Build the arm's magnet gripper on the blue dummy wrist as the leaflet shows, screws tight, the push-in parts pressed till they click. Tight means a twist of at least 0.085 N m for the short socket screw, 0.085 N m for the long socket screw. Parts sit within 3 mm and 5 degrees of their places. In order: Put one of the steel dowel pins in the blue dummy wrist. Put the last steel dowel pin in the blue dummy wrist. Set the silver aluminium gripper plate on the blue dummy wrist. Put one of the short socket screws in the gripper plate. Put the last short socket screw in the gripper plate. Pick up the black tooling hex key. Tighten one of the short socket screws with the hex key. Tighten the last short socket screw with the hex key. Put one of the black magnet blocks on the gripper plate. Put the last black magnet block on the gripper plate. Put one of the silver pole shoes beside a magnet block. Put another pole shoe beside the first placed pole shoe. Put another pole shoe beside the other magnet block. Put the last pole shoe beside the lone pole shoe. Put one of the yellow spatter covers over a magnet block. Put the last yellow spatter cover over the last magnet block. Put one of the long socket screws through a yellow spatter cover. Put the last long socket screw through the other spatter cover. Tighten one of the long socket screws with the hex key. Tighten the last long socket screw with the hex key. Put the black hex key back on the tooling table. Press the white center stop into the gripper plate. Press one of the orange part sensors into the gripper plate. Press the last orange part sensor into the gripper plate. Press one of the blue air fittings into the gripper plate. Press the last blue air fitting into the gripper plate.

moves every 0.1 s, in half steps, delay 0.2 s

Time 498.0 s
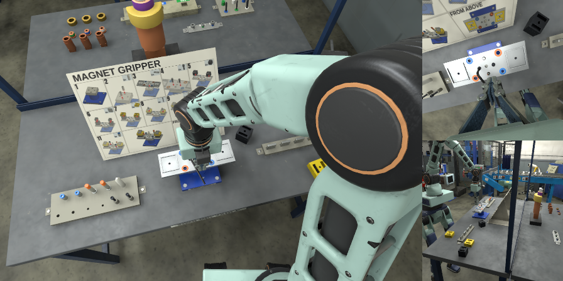C562 R489675322499600501597500523000e529539279

R430502560
R465502575
R493500576
R514500564
R527500547
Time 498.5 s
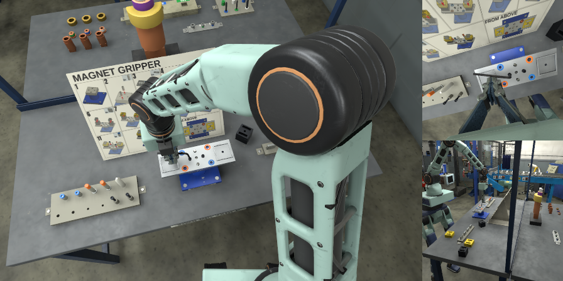C562 R469675332500600500597500523000e520547290

R529500533
R524500520
R518500512
R513500508
hold
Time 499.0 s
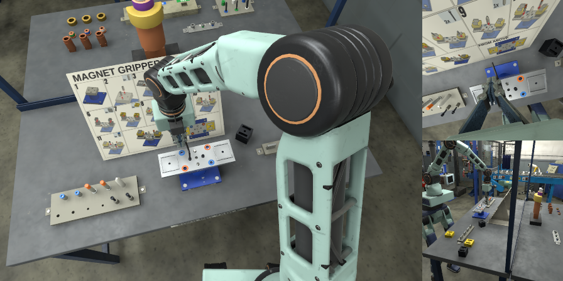C562 R475675343500600500597500523000e524550295

R505500504
hold
hold
hold
R497500500
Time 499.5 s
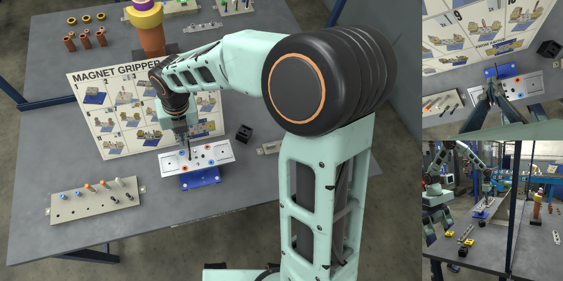C562 R477675344499600500597501523000e524549295

R489500495
R484490492
R483480487
R486472488
R490468490
R496464498500502500500
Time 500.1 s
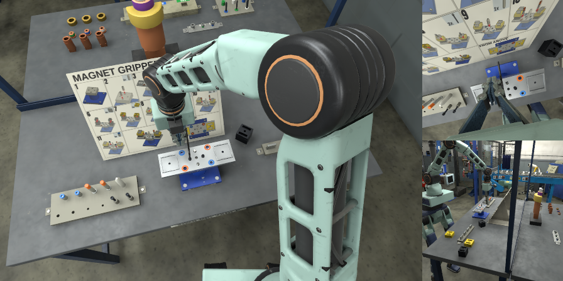C562 R474672343500600501597500523000e523548293

R511464505500506500514
R540472518500516500512
R571486530498528501526
R591506540498538501500
R600520543500542500524
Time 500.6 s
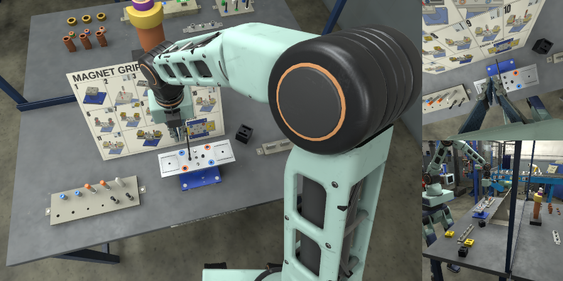C562 R479663344500600501599500514013e527544288

R602528542499542498500e534510517
R599532542499542498519
R600536543500542500500
R596540541502540499517
R590548539502536499500
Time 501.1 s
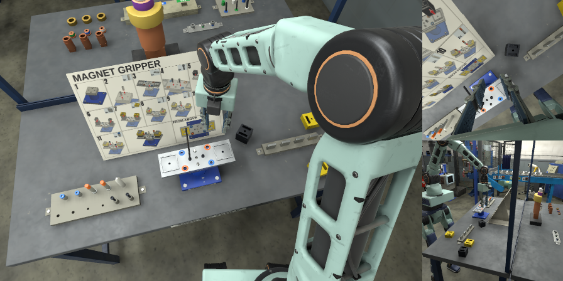C562 R504669354500600500598500479046e535546291

R572552532502530499506
R544548520502518499500
R519538509502508499500
R506522501
hold
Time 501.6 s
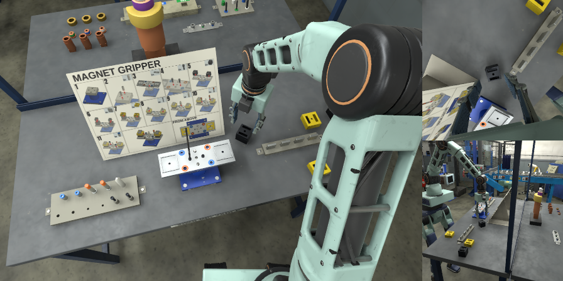C562 R525681362499600500587501450065e541553299

hold
R500498500
hold
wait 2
R500512500
R500526500
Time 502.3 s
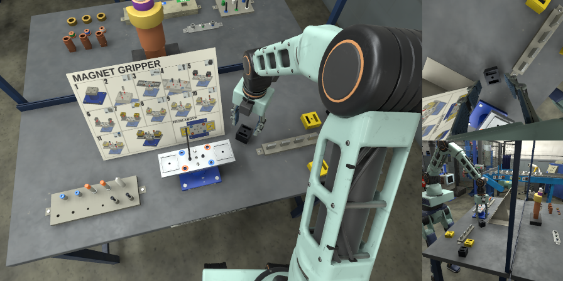C562 R526684363500600501586500449065e541554300

R500532500
R500530500
R500524500
R498522501
R498512501
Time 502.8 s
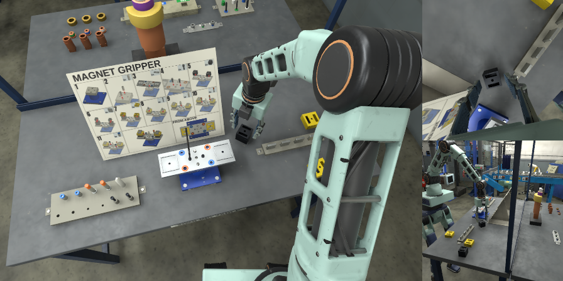C562 R526690363500600501586500449065e540557303

R500504500
hold
R500500500500500500471
hold
hold
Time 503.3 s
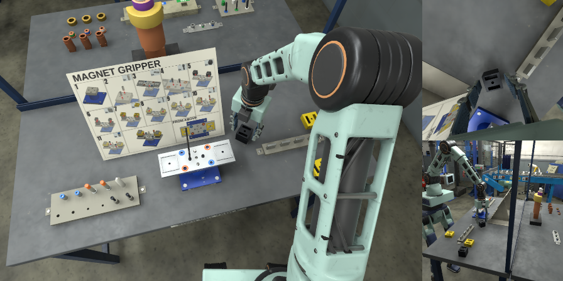C562 R526693363500600501586500450065e540558305

hold
hold
hold
hold
hold
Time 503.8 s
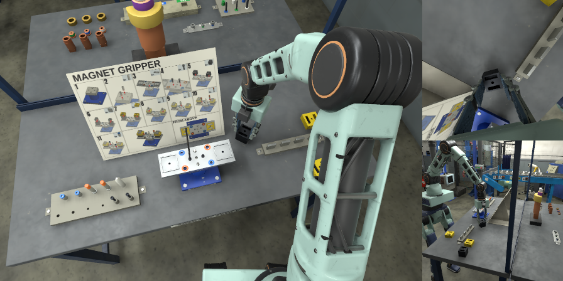C562 R526693363500600501586500450044e540558305

R500478500
R499452498
R491418494500496500500e508462460
R475396486498490501500
R452400471497482502500
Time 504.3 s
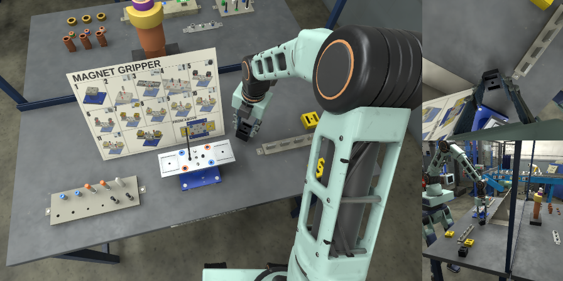C562 R526686362500600500587500450043e540556303

R425416458497472502500
R406436445495466504500
R402452440495464504500
R401460441495462504500
R397464439495460506500
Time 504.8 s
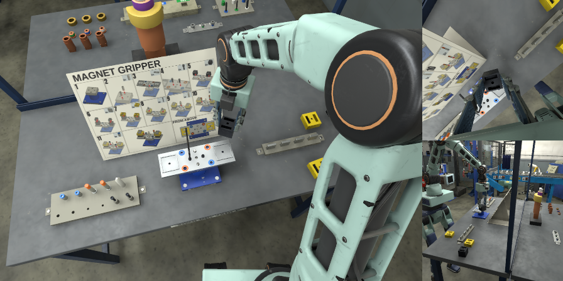C562 R507664352498600498596501471043e537544289

R396470437495460506500
R399476439495462506500
R399492439496464508500
R409510445497466507500
R441530463498478504500e484518526
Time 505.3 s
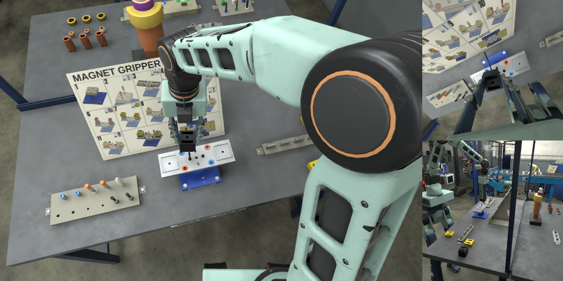C562 R479656336495600492600506508043e530541283

R470542482498490504500e492520533
R492542496
R500532500
R500516500500500500500
hold
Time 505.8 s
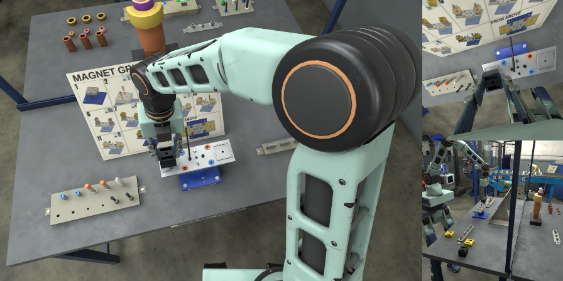C562 R467666330493599490597509522043e525545289

hold
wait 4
R502504499
R502510499
R501508502
R504502505
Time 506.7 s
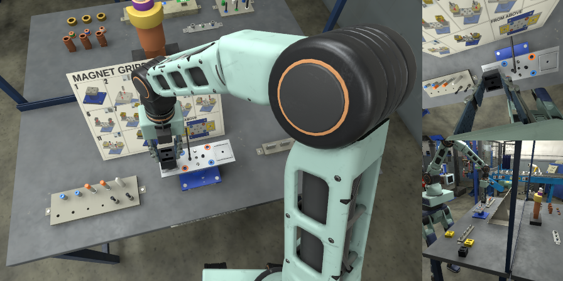C562 R467668330493599490597509522043e525546290

R502500503503500500500
R501502502504500499500
R499500498506500495500
R499500498508500494500
R499500498509500496500
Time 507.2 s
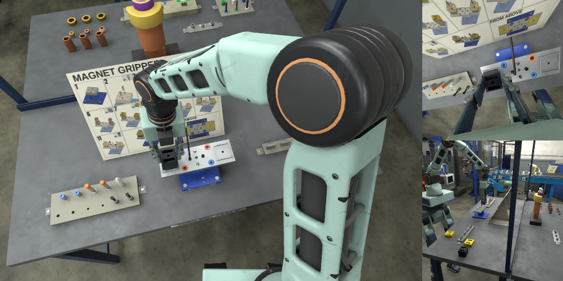C562 R467670330494599492597508522043e524546291

R499500498509500496500
R498502497506500495500
R498502497505500496500
hold
hold
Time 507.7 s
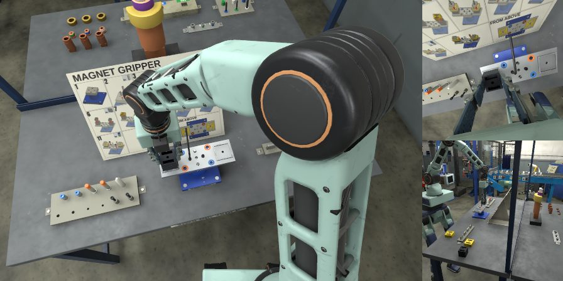C562 R467671329499600499597501523043e520545287

R500498500500500500500
hold
hold
R500500500500500500515
R500500500500500500511
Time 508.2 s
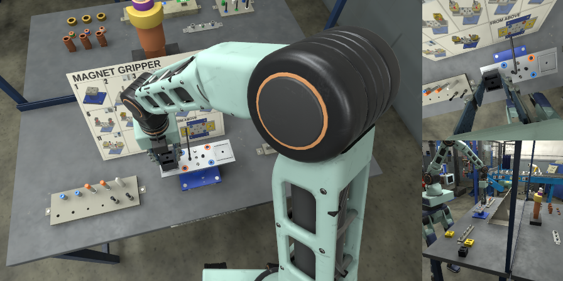C562 R467671329499600500597500523043e520545287

hold
hold
hold
hold
R502480499
R507460503
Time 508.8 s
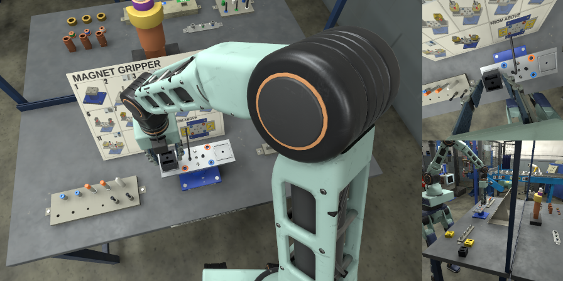C562 R466671329499600500597500523055e520545287

R532452514
R563458526500498500500
R589476537
R603492544500498500503
R610504549
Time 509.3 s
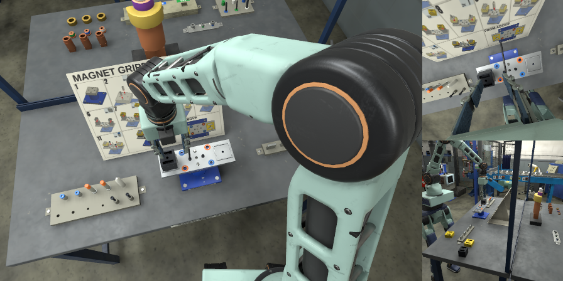C562 R474662332499600501597500523055e525540281

R611510548
R614512548499498498500
R610512546
R607514546
R608514548e546516519
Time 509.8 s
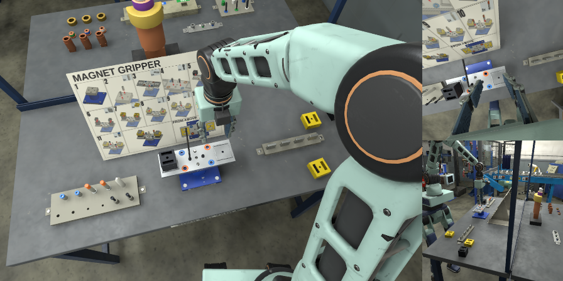C562 R504662344499600500597501525058e537540281

R608512548502498499500e550520521
R611512548502498499503
R610512546
R610514546500498497500
R612514550
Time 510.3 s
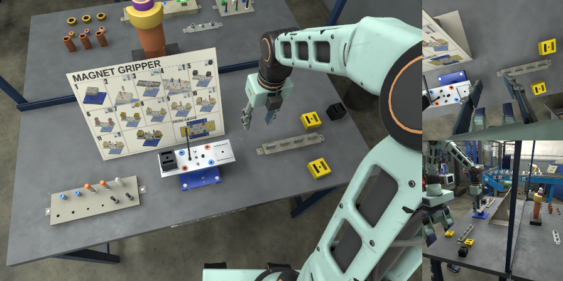C562 R535666356499600500596501526058e550544286

R608512548500498500500
R610512546
R611514548502498499500
R611514548502498499503
R610514546
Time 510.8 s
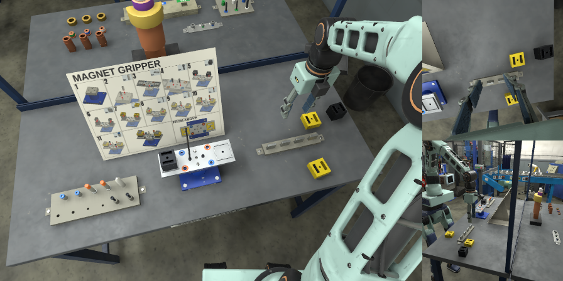C562 R566669368499600500596501528061e563554293

R607518546
R606524547503498498500
R600534543
R589542537
R555546525
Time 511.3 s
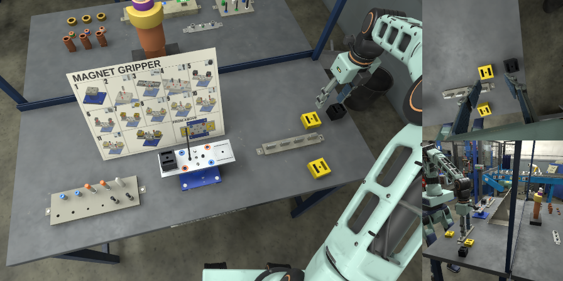C562 R597674380499600500595501530064e576571302

R524542512500500497500
R505522504e509518506
R500506503e505502496
hold
hold
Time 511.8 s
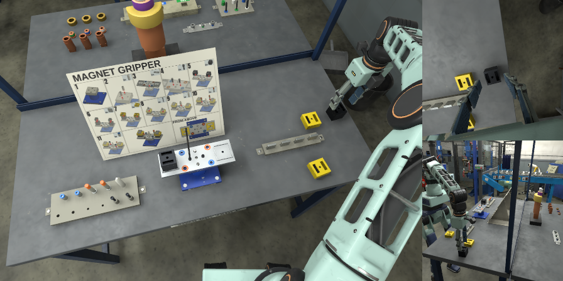C562 R611684385500600500595500530064e582586308

hold
hold
hold
R500514500
R500526500
R500532500
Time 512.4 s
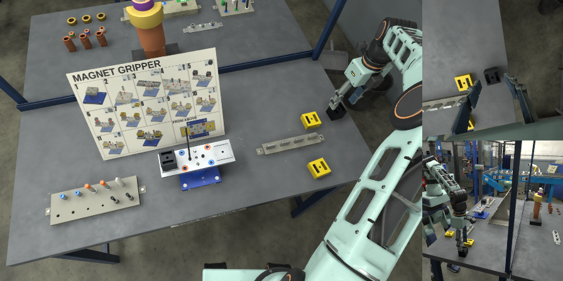C562 R611684385501600500595499530064e582585307

R498528501
R497526500
R500522500
hold
R500504500
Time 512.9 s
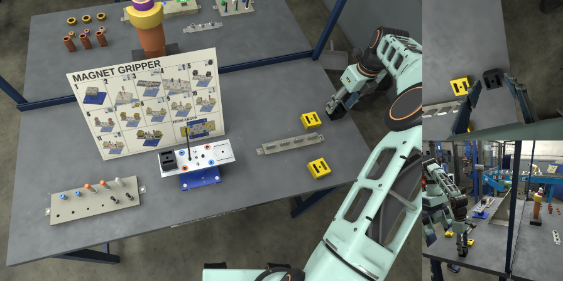C562 R610691386501600500595499530064e583589309

R500500500501498502472
hold
R500500500500500500500
hold
hold
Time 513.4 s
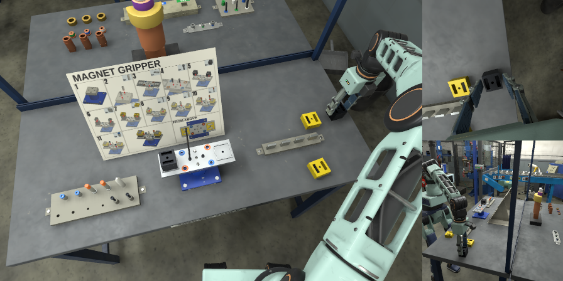C562 R611693385500600501595500531050e583590309

hold
hold
hold
R496480498
R488460494500496500500
R463440483500484500500
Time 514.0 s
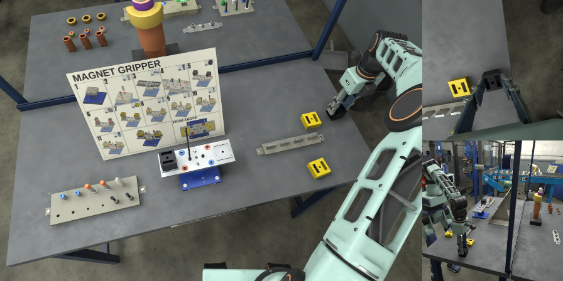C562 R610693385500600501595500531044e583590309

R432434468497472502500
R412444457497462502500
R399454452497458502500
R397464449495456504500
R391468448495454504500
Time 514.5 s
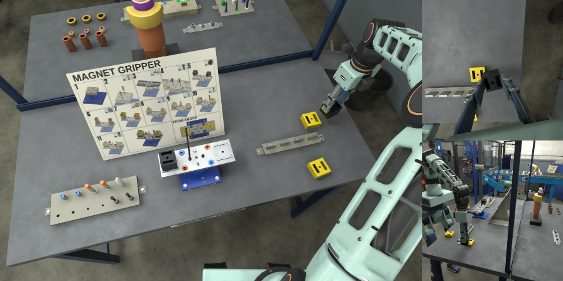C562 R597680380500600500587500549044e579573302

R397472449496456505500e478454469
R397472449496456505500e479460471
R395472450496456505500e476462473
R392472450496456505500
R391472448496456505500
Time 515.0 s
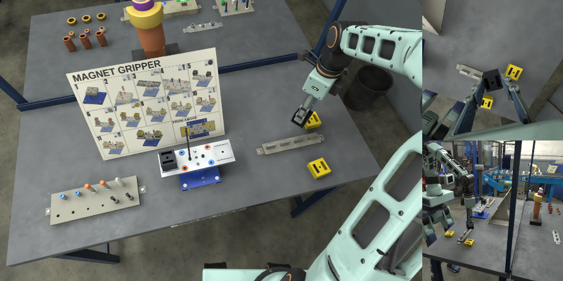C562 R565671365498600496556504582044e569555292

R397472449497456507500
R398472451497456507500
R395472450497456507500
R392474450497456507500
R398480451497458507500
